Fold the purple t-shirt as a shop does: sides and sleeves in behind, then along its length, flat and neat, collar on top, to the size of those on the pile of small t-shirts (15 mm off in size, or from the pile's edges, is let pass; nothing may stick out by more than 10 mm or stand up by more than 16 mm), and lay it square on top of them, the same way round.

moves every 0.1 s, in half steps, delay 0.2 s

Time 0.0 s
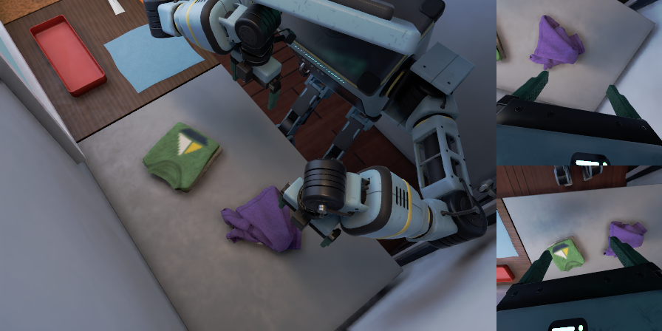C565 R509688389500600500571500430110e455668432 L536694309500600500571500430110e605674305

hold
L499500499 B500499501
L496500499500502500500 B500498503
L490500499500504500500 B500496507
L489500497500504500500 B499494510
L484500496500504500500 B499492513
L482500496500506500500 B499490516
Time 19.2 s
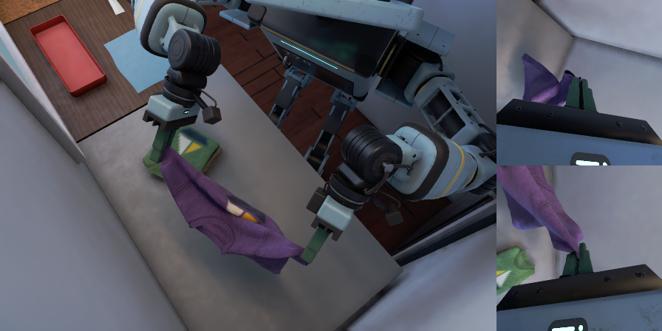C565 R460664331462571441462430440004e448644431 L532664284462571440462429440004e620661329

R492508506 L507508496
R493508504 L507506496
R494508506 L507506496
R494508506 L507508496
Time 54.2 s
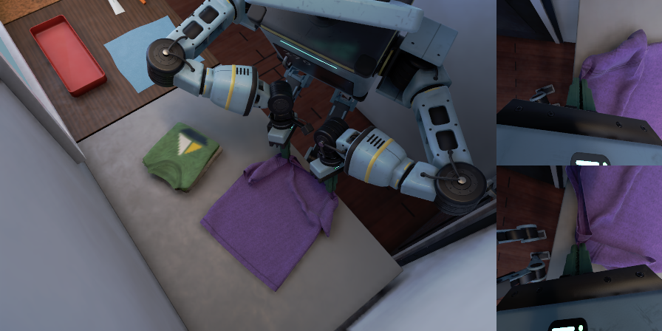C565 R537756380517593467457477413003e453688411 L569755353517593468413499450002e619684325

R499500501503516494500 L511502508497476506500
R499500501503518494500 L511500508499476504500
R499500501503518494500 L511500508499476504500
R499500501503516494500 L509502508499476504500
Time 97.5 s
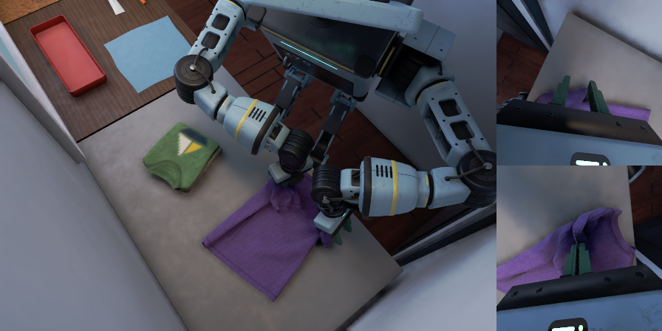C565 R535753356499600499589501546003e472690400 L570739313536588470436500423034e625674327

R513498518494506509500
R513502515494506509500
R510510515494508509500
R509512514494508509500
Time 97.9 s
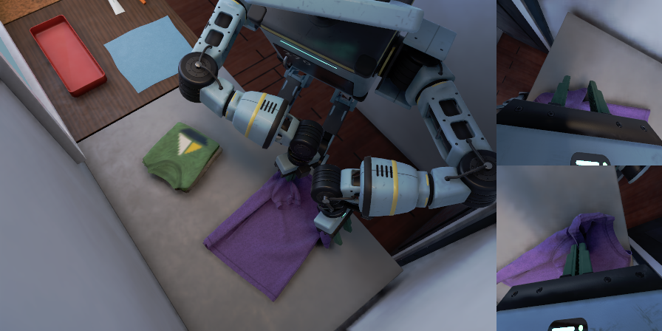C565 R538752360491600495590510542003e474686399 L570739313536588470436500423034e625674327

R507514510496506507500
R507512507499504504500
R503506506500502503500
R499502501
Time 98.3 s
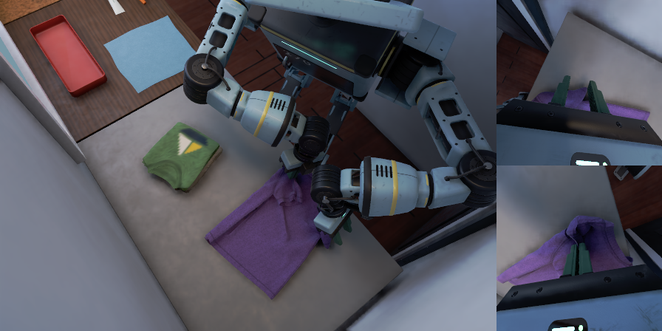C565 R540755363485599492592517537003e478686397 L570739313536588470436500423034e625674327

hold
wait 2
R500500500500500500523
hold
hold
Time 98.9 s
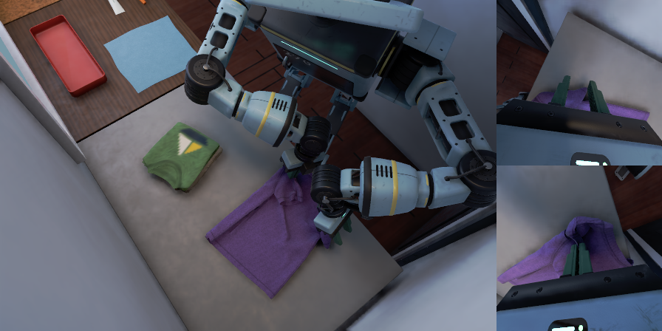C565 R540755363484598492592517536003e478686397 L570739313536588470436500423034e625674327

hold
hold
hold
R503482503
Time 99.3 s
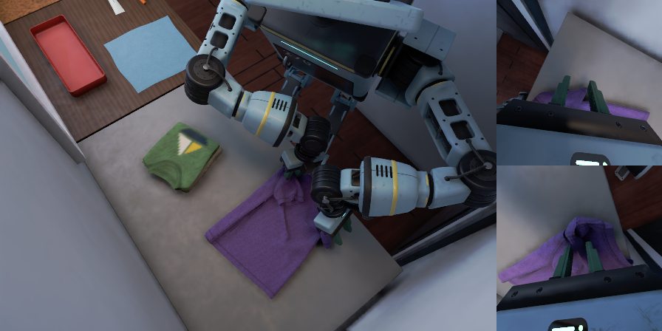C565 R540755363484598492592517536026e478686397 L570739313536588470436500423034e625674327

R504462504500502500500
R504450504500508497500
R501450504500514494500
R497454503501524493500
R493462502504532490500
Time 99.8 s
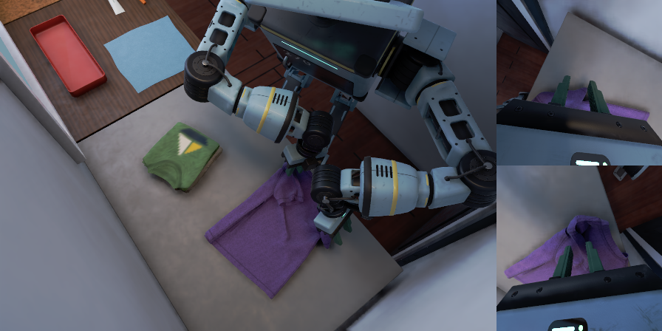C565 R541748364485599492593517534026e478683397 L570739313536588470436500423034e625674327

R487470502503536489500
R482474502503536489500
R475478500503536489500
R469484498503536489500
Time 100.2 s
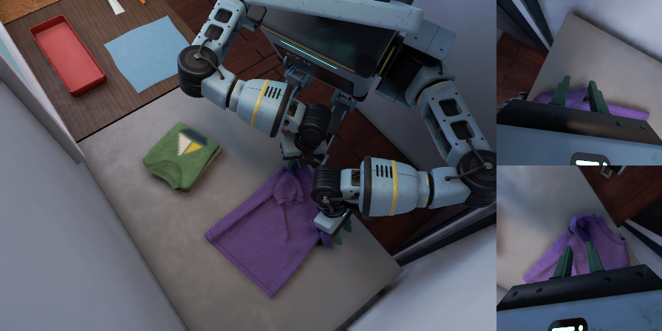C565 R539740364491600496599510513026e474680399 L570739313536588470436500423034e625674327

R472490498501528490500
R477496498501520493500
hold
R497500500500504500500
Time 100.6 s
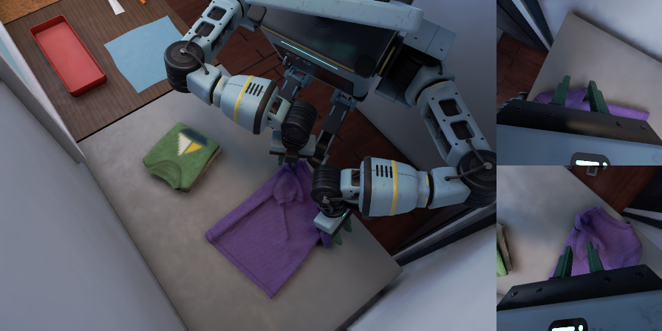C565 R533736364499600499599501488026e466680402 L570739313536588470436500423034e625674327

hold
R500500500500500500500
R500502497500498500500
R508510489496494499500
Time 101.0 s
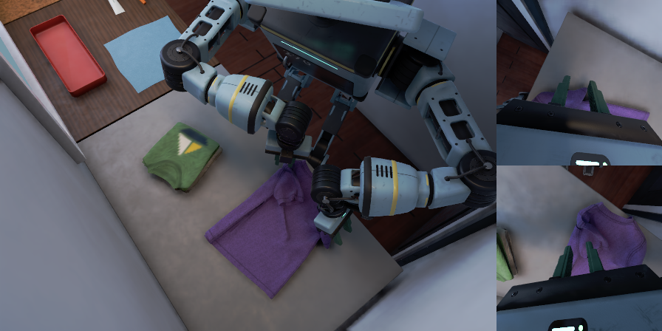C565 R532736364500600499598500483026e465681403 L570739313536588470436500423034e625674327

R519520477492488500500
R529530461486482500500
R536538451480476500500
R540542447477474500500
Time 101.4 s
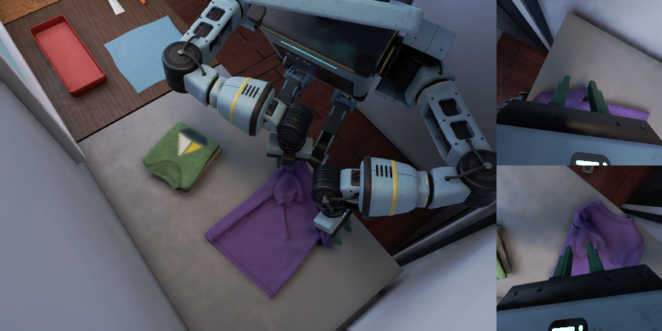C565 R534738361500600497599499487026e467682402 L570739313536588470436500423034e625674327

R540540450479474502500
R533532457483478500500
R524524470487484499500
R512512484
